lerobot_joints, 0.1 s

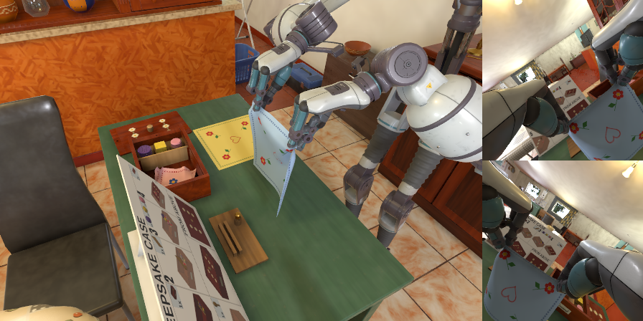R joints 36 44 -40 134 5 -83 56, 607 -166 269, 37 -2 -93, 93 -4 37, 0, tips 22 49 154, 25 67 156, 9 56 79. L joints 38 27 -39 125 11 -75 35, 637 7 266, 35 -12 -93, -88 29 -37, 0, tips 20 -46 155, 25 -65 155, 9 -56 78. Torso joints 554. Base. Camera 1061 368 695, -44 -60 -67, -81 59 0
{"right_j1.pos": 36.3, "right_j2.pos": 44.0, "right_j3.pos": -39.7, "right_j4.pos": 133.6, "right_j5.pos": 5.0, "right_j6.pos": -83.0, "right_j7.pos": 56.3, "right_grip.pos": 0, "right_thumb_x.pos": 21.7, "right_thumb_y.pos": 49.4, "right_thumb_z.pos": 153.7, "right_index_x.pos": 25.3, "right_index_y.pos": 66.8, "right_index_z.pos": 155.7, "right_middle_x.pos": 8.5, "right_middle_y.pos": 55.8, "right_middle_z.pos": 78.8, "left_j1.pos": 38.1, "left_j2.pos": 26.7, "left_j3.pos": -39.4, "left_j4.pos": 124.9, "left_j5.pos": 10.6, "left_j6.pos": -74.7, "left_j7.pos": 34.9, "left_grip.pos": 0, "left_thumb_x.pos": 20.2, "left_thumb_y.pos": -46.5, "left_thumb_z.pos": 155.1, "left_index_x.pos": 25.0, "left_index_y.pos": -64.8, "left_index_z.pos": 155.0, "left_middle_x.pos": 8.8, "left_middle_y.pos": -55.8, "left_middle_z.pos": 78.4, "t1.pos": 553.7, "forward.pos": 0.0, "left.pos": 0.0, "turn_left.pos": 0.0}

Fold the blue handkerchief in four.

{"right_j1.pos": 41.8, "right_j2.pos": 35.7, "right_j3.pos": -44.3, "right_j4.pos": 130.6, "right_j5.pos": 1.0, "right_j6.pos": -88.4, "right_j7.pos": 55.0, "right_grip.pos": 0, "right_thumb_x.pos": 22.4, "right_thumb_y.pos": 61.7, "right_thumb_z.pos": 149.6, "right_index_x.pos": 26.9, "right_index_y.pos": 55.6, "right_index_z.pos": 152.1, "right_middle_x.pos": 8.5, "right_middle_y.pos": 55.8, "right_middle_z.pos": 78.7, "left_j1.pos": 38.2, "left_j2.pos": 32.8, "left_j3.pos": -34.5, "left_j4.pos": 124.7, "left_j5.pos": 17.8, "left_j6.pos": -70.9, "left_j7.pos": 32.8, "left_grip.pos": 0, "left_thumb_x.pos": 21.9, "left_thumb_y.pos": -63.9, "left_thumb_z.pos": 149.8, "left_index_x.pos": 26.6, "left_index_y.pos": -53.4, "left_index_z.pos": 150.8, "left_middle_x.pos": 8.8, "left_middle_y.pos": -56.1, "left_middle_z.pos": 78.6, "t1.pos": 552.9, "forward.pos": 0.0, "left.pos": 0.2, "turn_left.pos": 0.0}
